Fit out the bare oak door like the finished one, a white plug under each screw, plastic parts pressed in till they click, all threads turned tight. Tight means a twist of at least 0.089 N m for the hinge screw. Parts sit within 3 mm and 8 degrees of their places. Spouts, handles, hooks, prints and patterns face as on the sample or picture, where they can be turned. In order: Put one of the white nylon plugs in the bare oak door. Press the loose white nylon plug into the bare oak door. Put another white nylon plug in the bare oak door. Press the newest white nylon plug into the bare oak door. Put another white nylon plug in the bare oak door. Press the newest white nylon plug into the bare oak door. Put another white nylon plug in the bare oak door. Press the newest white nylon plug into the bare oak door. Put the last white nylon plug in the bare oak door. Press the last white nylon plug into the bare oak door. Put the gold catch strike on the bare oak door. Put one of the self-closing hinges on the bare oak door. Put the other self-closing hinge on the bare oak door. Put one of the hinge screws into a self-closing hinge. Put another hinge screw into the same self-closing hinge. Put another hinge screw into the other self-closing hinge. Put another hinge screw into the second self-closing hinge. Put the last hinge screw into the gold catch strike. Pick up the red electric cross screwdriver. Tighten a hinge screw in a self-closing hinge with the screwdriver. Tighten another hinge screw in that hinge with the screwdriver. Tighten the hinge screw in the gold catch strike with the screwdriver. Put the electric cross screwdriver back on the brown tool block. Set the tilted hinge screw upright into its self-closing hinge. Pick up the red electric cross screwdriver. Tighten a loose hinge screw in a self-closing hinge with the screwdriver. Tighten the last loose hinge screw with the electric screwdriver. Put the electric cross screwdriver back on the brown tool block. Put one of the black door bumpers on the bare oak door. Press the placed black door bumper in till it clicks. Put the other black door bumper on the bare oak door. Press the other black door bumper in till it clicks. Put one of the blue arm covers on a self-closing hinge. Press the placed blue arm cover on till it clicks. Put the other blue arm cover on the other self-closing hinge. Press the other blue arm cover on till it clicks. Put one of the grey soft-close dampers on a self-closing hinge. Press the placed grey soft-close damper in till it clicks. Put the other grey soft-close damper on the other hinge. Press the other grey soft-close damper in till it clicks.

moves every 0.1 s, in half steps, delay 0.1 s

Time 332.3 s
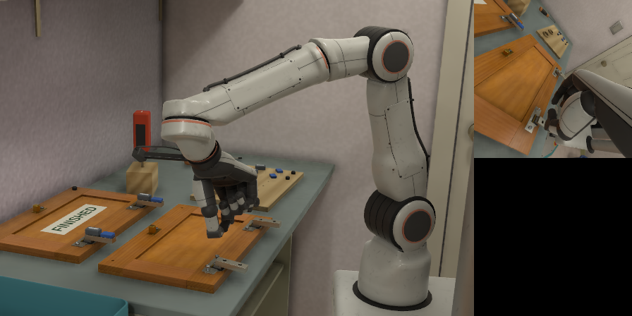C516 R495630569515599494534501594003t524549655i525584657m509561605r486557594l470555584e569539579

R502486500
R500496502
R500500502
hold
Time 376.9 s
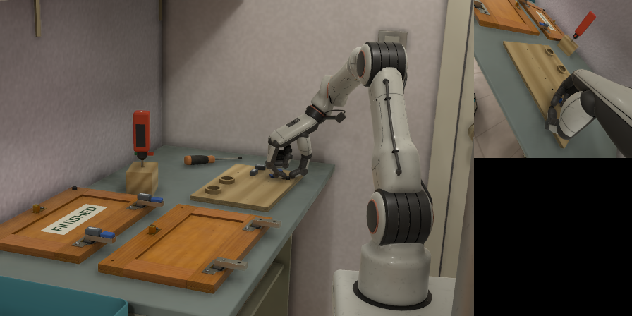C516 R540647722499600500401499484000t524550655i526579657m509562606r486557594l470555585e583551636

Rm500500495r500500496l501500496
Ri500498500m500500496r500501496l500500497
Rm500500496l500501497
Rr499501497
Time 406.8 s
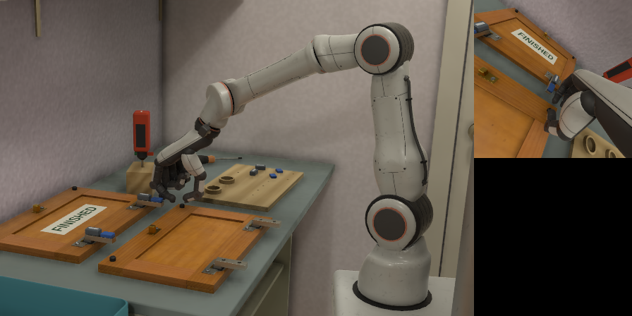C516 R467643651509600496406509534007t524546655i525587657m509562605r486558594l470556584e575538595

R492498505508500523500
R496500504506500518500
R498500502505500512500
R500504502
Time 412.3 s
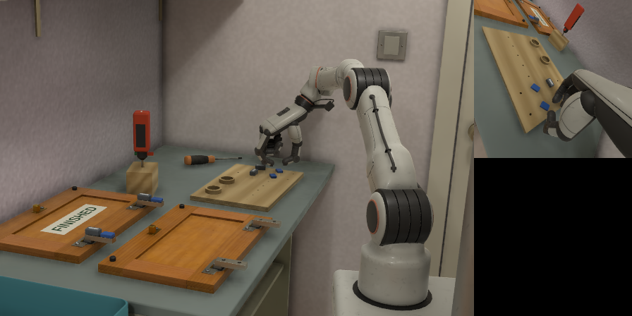C516 R534643744499600500402499478011t524543655i525589657m509562605r486558594l470556584e579569655

hold
hold
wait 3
R503502490500502500500
R504508482500506500500
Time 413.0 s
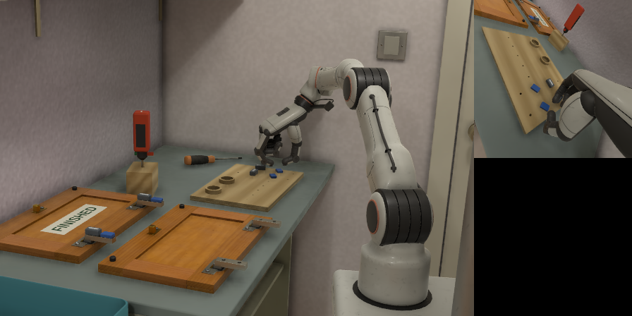C516 R534644744499600500402499479011t524543655i525589657m509562605r486558594l470556584e579568654

R504514482500506500500
R503516486
hold
hold
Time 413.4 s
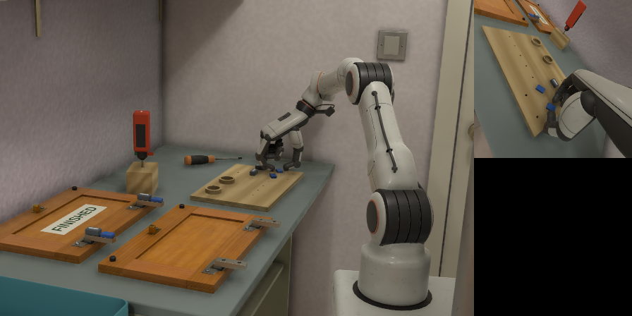C516 R535647740499600500402499482011t524543655i525589657m509562605r486558594l470556584e580565651

R500498498
hold
Rt500501500i500497500
Rt500503500i500494500
Rt500504500
Rt500504500i501494500
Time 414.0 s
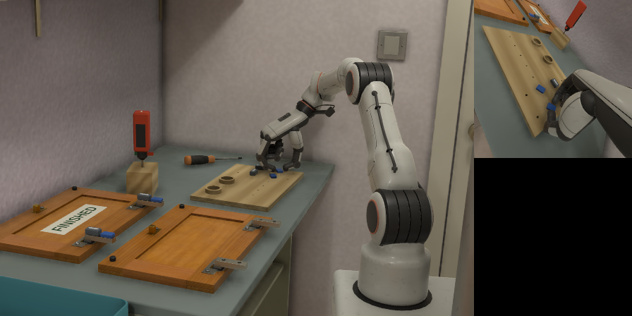C516 R535647740499600500402499482007t524545655i525586657m509562605r486558594l470556584e580565651

Rt500503500i501494500
Rt500503500i500497500
Rt500504500i500500499
Rt500501499i500497498r500500499
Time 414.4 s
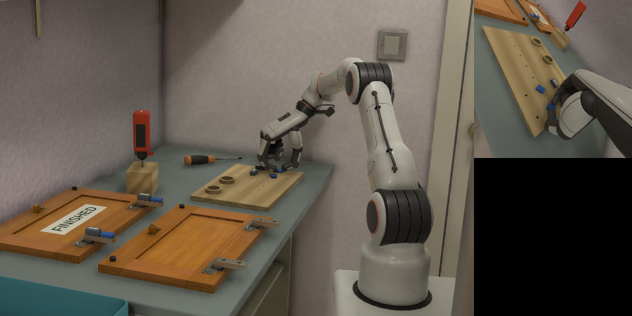C516 R535647740499600500402499482003t524548655i525582658m509562605r486558594l470556584e580565651

Rt501502498i501494497m500500496r500500496l500500496
Rl501500496
Rt500503498m500500495r500500496l501501496
Rt500504498m500500495r500500496l501501496
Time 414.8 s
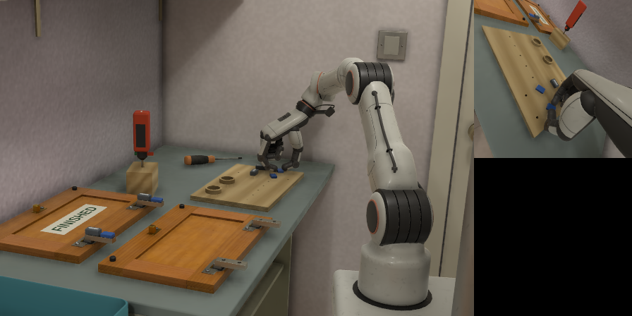C516 R535647740499600500402499482003t525547655i526581657m509562601r486557590l470556581e580565651

Rr499500496
Rm500500496r499501496l500501497
Rm500500496r500501496l500501497
hold
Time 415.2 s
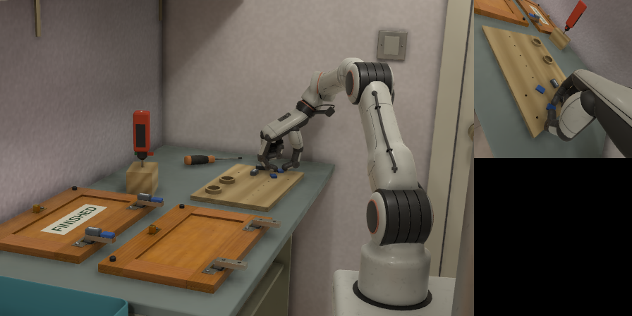C516 R535647740499600500402499482003t525547654i526581657m509562596r486558585l470557577e580565651

Rm500501497r500501497l500501498
R500494498
R500490498m500501498r499502498
R500486498
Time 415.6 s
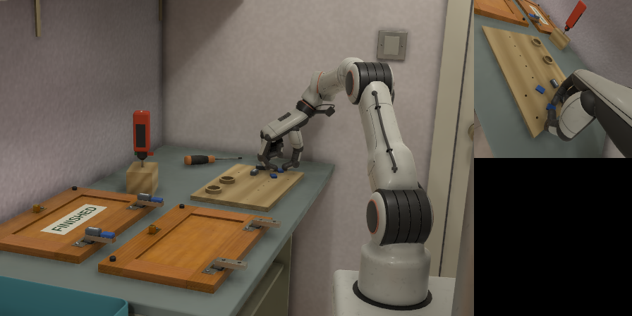C516 R535646740499600500402499482003t524547655i526581657m509563592r486559582l469559574e580565651

R500482498
R500478498
R500466498
R499456494
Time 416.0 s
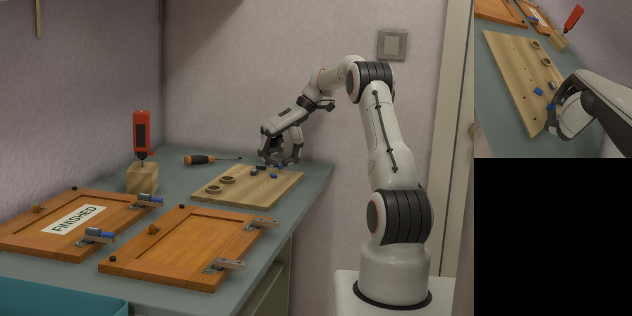C516 R535643740499600500402499482003t524547655i526581657m509563591r486560581l469559574e580564651

R496458480500498500500
R493470464500494500500
R489484447500492498500
R486492431500488498500
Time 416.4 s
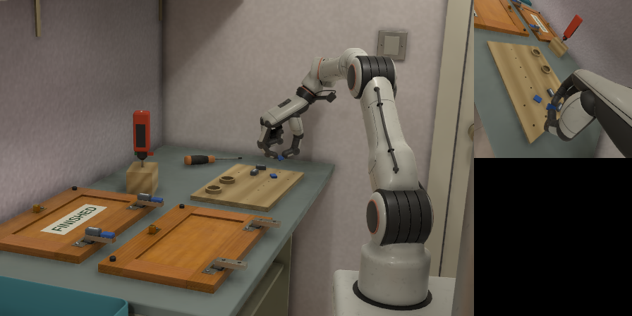C516 R534635735499600500402499479003t524547655i526581657m509563591r486560581l469559574e580561647

R480498411500486500500
R478500402500484500500
R477498394500484500500
R479498393500482498500
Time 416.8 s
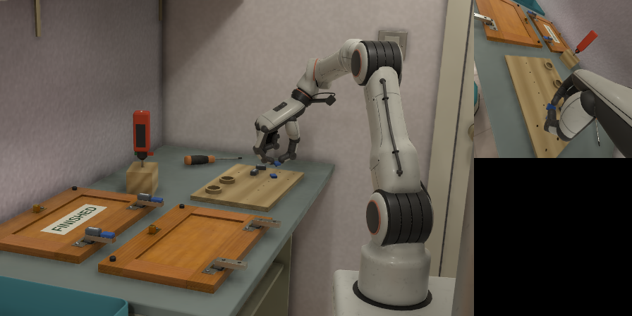C516 R530635719500600501405500470003t524547655i526581657m509563591r486560581l469559574e579551634

R477498394498482498500
R477498394498484498500
R477498394498484500500
R477498394498482500500
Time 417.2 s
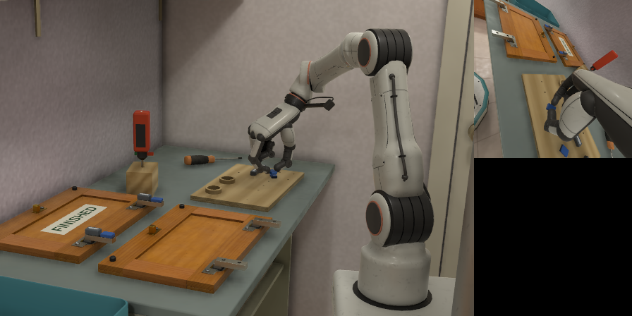C516 R525635693501600503410502457003t524547655i526581657m509563591r486560581l469559574e580543618

R477498394498482498500
R477498394498482498500
R477498394498482500500
R477498396498484500500
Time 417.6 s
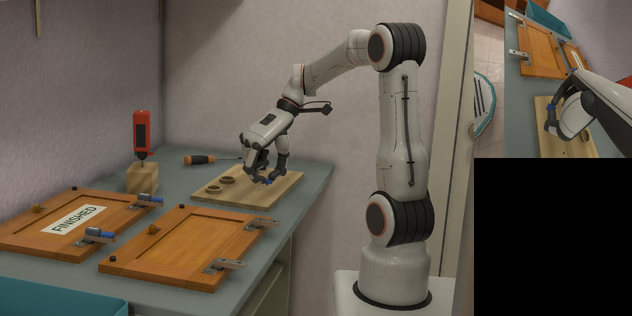C516 R521635670501600504416503446003t524547654i526581657m509563591r486560581l469559574e582538602

R477498394498484498500
R477498394498482498500
R477498396498482500500
R477498396498484500500
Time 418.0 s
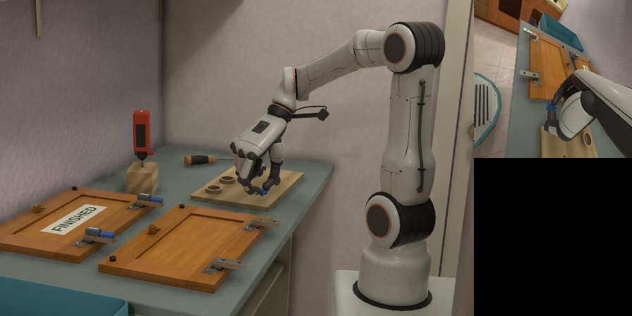C516 R517635650502600505423504437003t524547654i526581657m509563591r486560581l469559574e587537589

R477500394498484500500
R477500396498482500500
R477498394498482500500
R477498394498484500500
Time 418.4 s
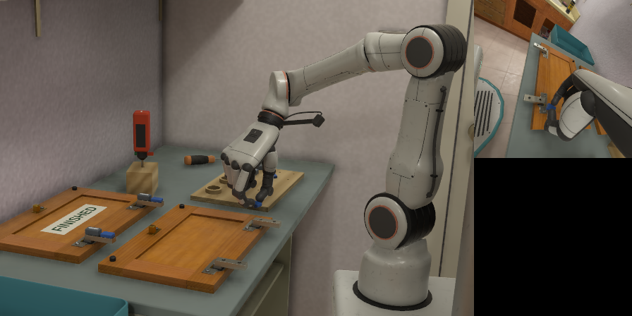C516 R512636625502600506433505426003t524547654i526581657m509563591r486560581l469559574e594537579

R477498394498484500500
R477498396498482500500
R477498396496482500500
R475498396496484500500
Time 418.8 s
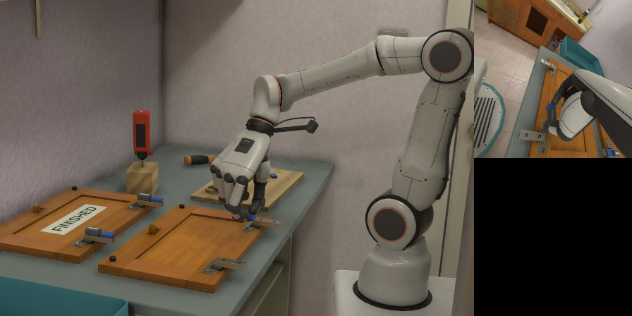C516 R507636602502600507443507418003t524547654i526581657m509563591r486560581l469559574e603538577

R475498394496484500500
R477498394498484500500
R477498398498484500500
R477498400496484500500
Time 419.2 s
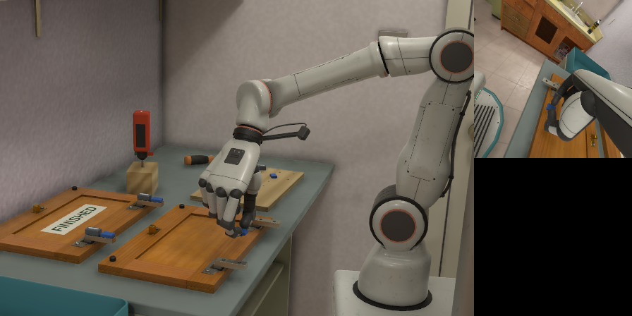C516 R503636580503600508454509412003t524547654i526581657m509563591r486560581l469559574e606539581

R479496415496486500500
R482496429496488500500
R487500447496492500500
R491504467496496502500
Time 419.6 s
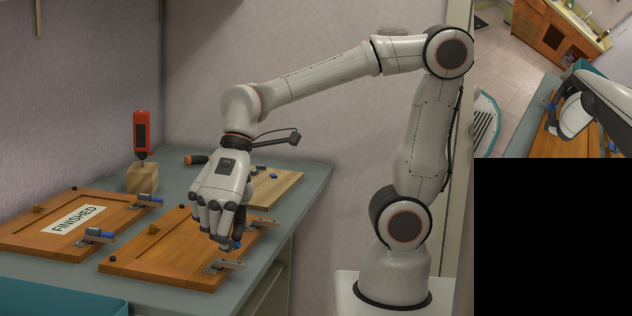C516 R499636564504600508462509408003t524547654i526581657m509563591r486560581l469559574e602538586

R495510484
R497512494
R500508500498500500500
hold
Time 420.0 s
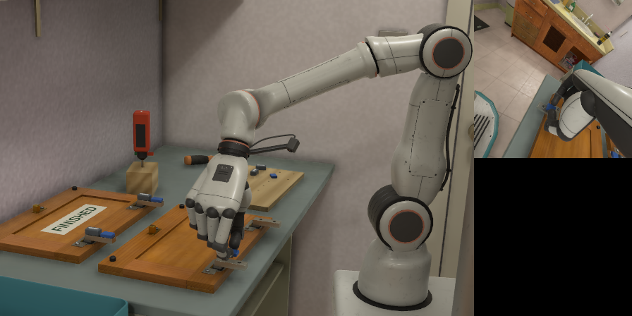C516 R498638559503600507464508407003t524547654i526581657m509563591r486560581l469559574e600537587

hold
hold
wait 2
R500500504
hold
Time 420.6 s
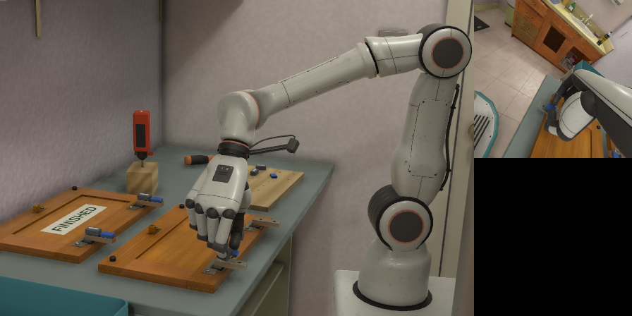C516 R498638559503600507464508407003t524547654i526581657m509563591r486560581l469559574e600537586

hold
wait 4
R508500497
R516500495500498500500
R520500494
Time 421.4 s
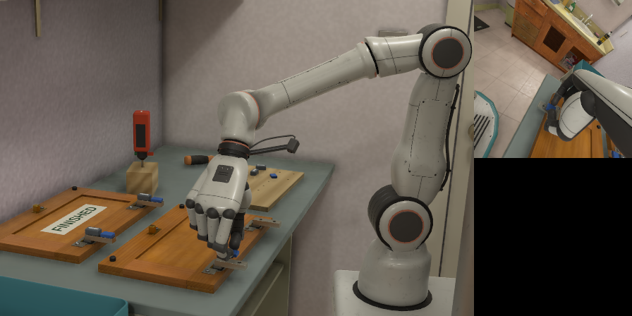C516 R499638559503600507464508407003t524547654i526581657m509563591r486560581l469559574e600537586

R520502494
R512504495
R504502498
hold
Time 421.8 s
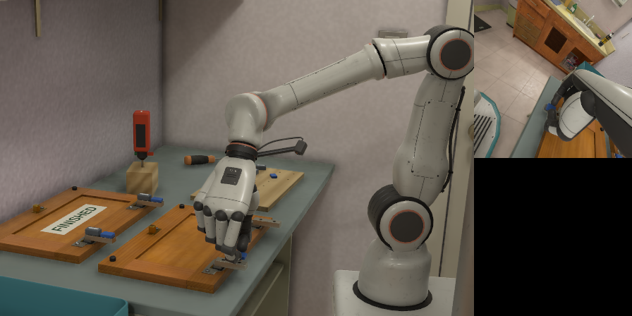C516 R502639558503600507465508407003t524547654i526581657m509563591r486560581l469559574e604538587

hold
hold
R500502502
R500504502
R500506502
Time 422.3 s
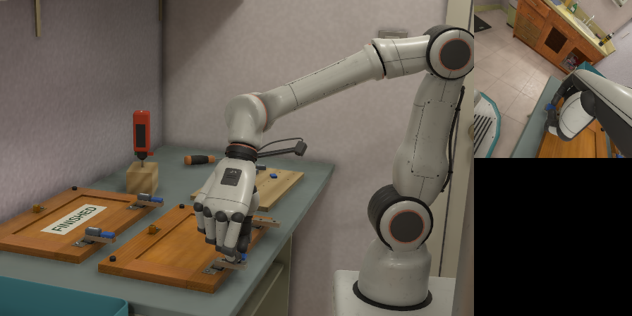C516 R502639558503600507465508407003t524547654i526581657m509563591r486560581l469559574e603538587

R500504500
R502502500
hold
hold
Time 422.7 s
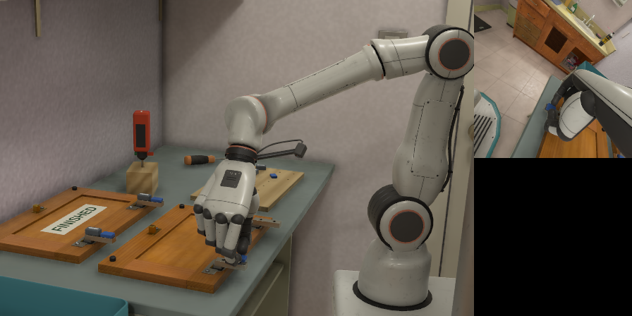C516 R502640558503600507465508407003t524547654i526581657m509563591r486560581l469559574e603538587

hold
R500496502
R498494500
hold
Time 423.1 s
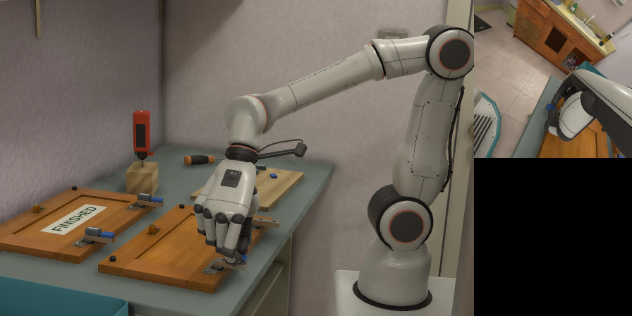C516 R502640558503600507465508407003t524547654i526581657m509563591r486560581l469559574e603538587

R500500500
R500504502
R500504502
hold
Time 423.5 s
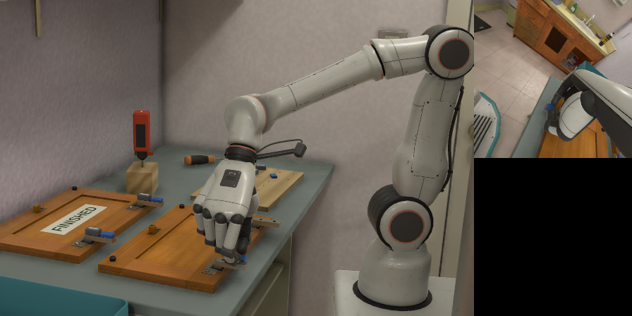C516 R502640558503600507465508407003t524547654i526581657m509563591r486560581l469559574e603538587

hold
R500502500
R502504502
R502504502
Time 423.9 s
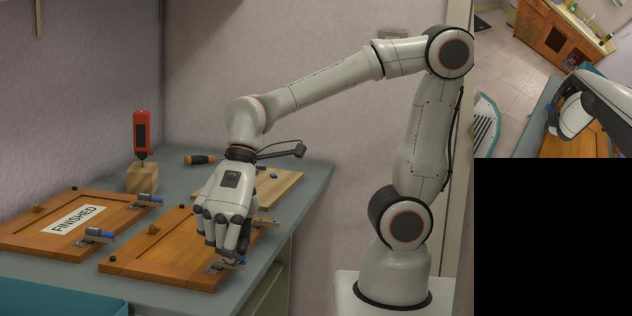C516 R502640558503600507465508407003t524547654i526581657m509563591r486560581l469559574e603538587

hold
hold
Rt500502499i501498499
Rt501500500i500499500
Rt500499500i500501500
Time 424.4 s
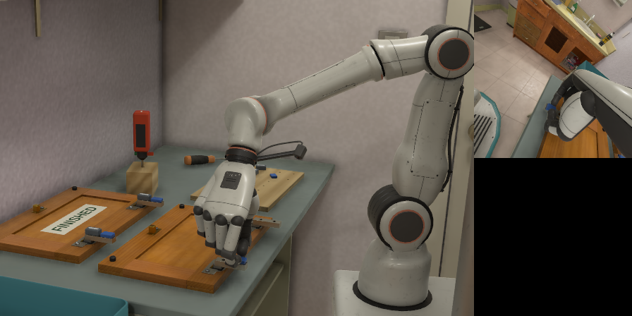C516 R502641558503600507465508407003t524547654i526581657m509563591r486560581l469559574e603538587

Rt500498500i499502500
Rt500497500i500503500
Rt500496500i500503500
Rt500496500i499507500m500499506r500499502l501498503
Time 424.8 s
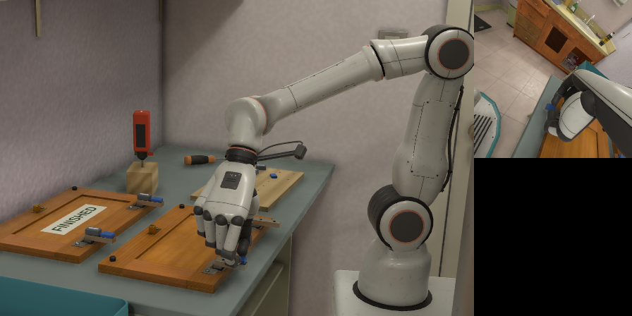C516 R502641558503600507465508407006t524546654i525583657m509563591r486560581l469559574e603538587

Rt500499500m500500508l500498505
Rm500500509r500498509l500499505
Rm500499508l500499503
Ri500500499m500500503r500500505l501500502
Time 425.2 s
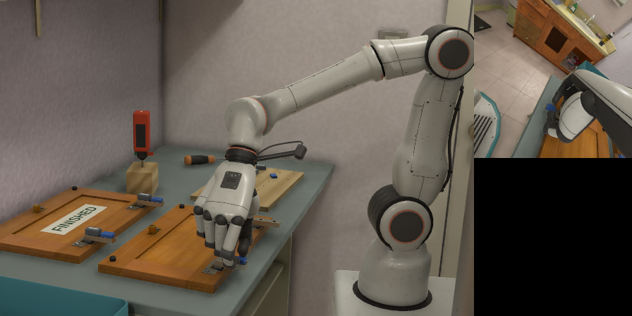C516 R502641558503600507465508407012t524543654i525590657m509563599r486558585l469557578e603538587

Rm499500503r500500503l501500502
Rr500500503l501500502
Rm500500502l500500502
Rl500500502
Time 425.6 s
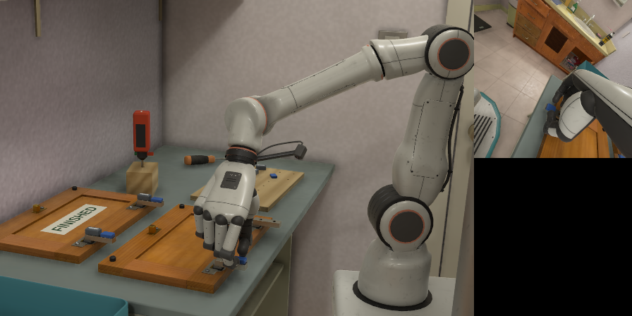C516 R502641558503600507465508407012t524543654i525590656m509562604r486558593l469556582e603538587

R500496500m500500501
R500488500r500499501l501499502
R500486498496498502500
R499492494492498503500
R497498490486500505500
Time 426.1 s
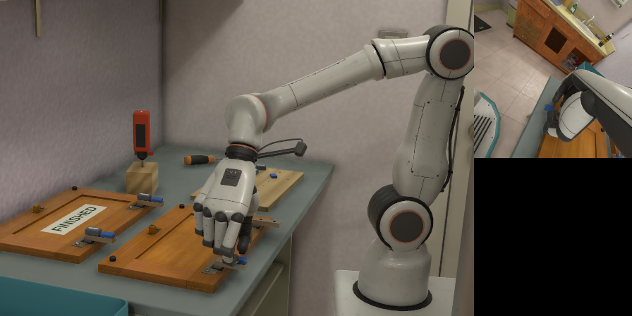C516 R502639558502600506466506406012t524543654i525590656m509562605r486557594l470555584e604538587

R495500486481500508500
R495500486481500508500
R497500490484502505500
R497502494490502503500
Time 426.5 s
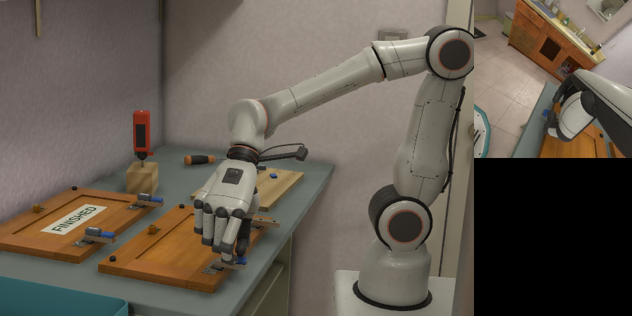C516 R501639554498600494466494406012t524543654i525590656m509562605r486557594l470555584e603538586

R500506498
R500510500
R502514502
R502518502
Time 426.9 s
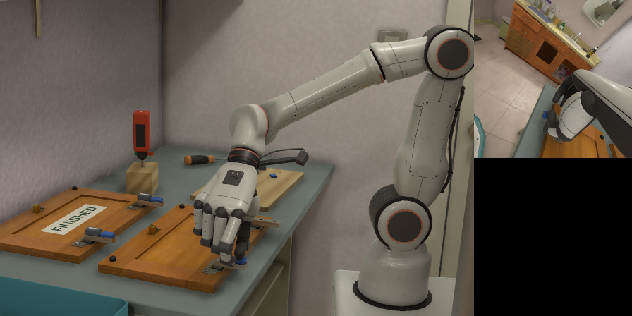C516 R500639553496599490465489407011t524544654i525590656m509562605r486557594l470555584e603538586

R502520500t500499502
R502524500t500499503
R502528498t500498504
R500530498t500498505
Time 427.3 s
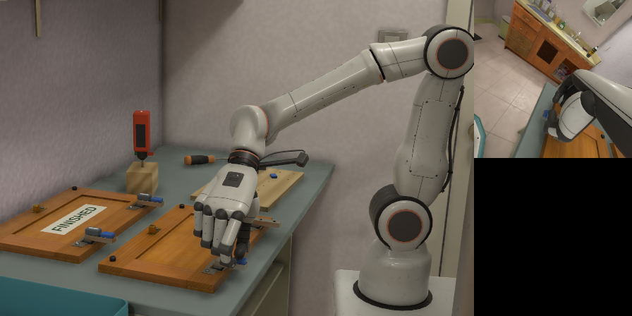C516 R500640553496599490465490407009t524545651i525590656m509562605r486557594l470555584e602538586

Rt500497506
hold
Rt499496507
Rt499495508
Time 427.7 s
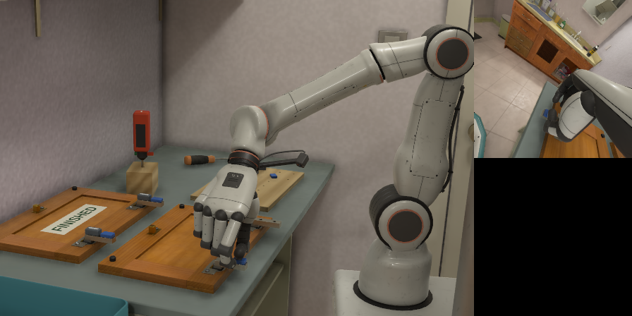C516 R500641553496600491465490407009t525546650i525590656m509562605r486557594l470555584e602538586

R502520498t499495509
R502508496t499494509
R500502496t499493509
R500498498t499493507
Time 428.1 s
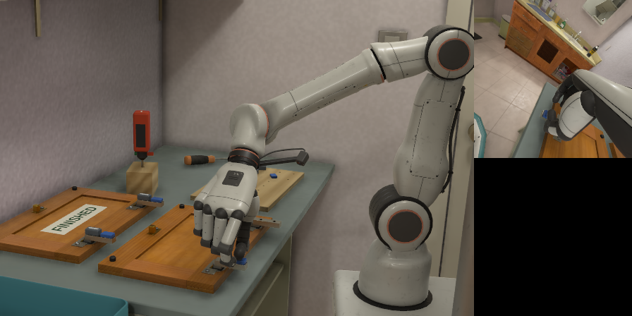C516 R500640553496600491465491407009t524546654i525590656m509562605r486557594l470555584e603538586

R502498504
R503498510t499494503
R506498528498504500500t499494501
R508498551500508498500
